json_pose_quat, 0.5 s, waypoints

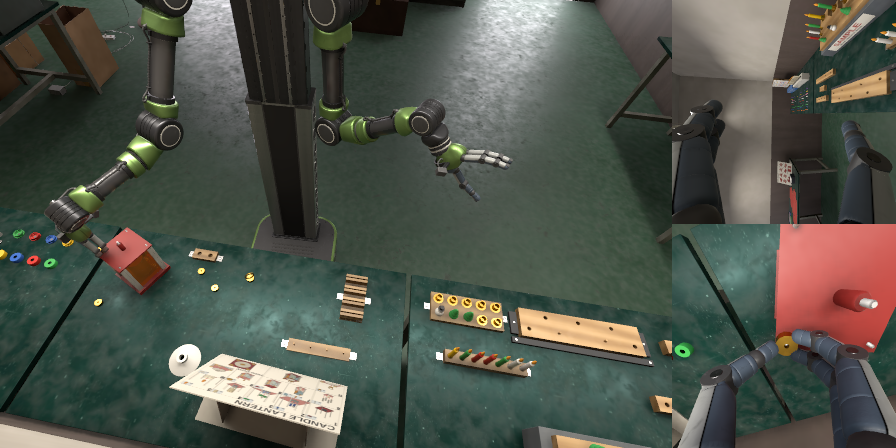R 505 -511 183, 2 5 -100, 30 95 6, 12, tips 0 -14 143, 12 17 146, -12 14 146. L 339 663 512, 49 86 -14, -8 -12 -99, 126, tips 0 75 145, 12 -74 147, -12 -74 147. Base. Camera 1005 312 1176, -58 -4 -81, -11 99 3
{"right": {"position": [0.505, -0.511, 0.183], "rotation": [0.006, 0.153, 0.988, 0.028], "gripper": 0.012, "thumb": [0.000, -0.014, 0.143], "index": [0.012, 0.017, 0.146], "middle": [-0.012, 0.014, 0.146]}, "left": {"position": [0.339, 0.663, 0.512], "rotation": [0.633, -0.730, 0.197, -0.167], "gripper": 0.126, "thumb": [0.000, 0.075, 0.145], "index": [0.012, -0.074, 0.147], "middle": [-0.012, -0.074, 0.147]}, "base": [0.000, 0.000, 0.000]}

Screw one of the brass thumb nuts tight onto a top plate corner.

{"right": {"position": [0.504, -0.511, 0.184], "rotation": [0.008, 0.376, 0.926, 0.024], "gripper": 0.000, "thumb": [0.000, 0.013, 0.128], "index": [0.012, -0.008, 0.134], "middle": [-0.012, -0.009, 0.135]}, "left": {"rotation": [0.633, -0.730, 0.196, -0.167]}}
